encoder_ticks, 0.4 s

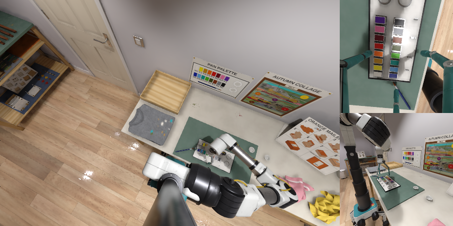R joints 28 59 -67 127 -133 82 89, 247 -190 876, 0 0 -100, -91 42 0, 143, tips 0 -77 200, 67 39 200, -68 39 200. Torso joints 541. Base. Camera 24 12 2039, 33 15 -93, 40 -92 -1
2365,2723,1285,3494,538,2985,3063,143,0,-77,200,67,39,200,-68,39,200,541,0,0,2048

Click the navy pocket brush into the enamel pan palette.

2396,2640,1228,3502,502,3036,2928,107,0,-58,200,51,29,200,-51,29,200,541,0,0,2048
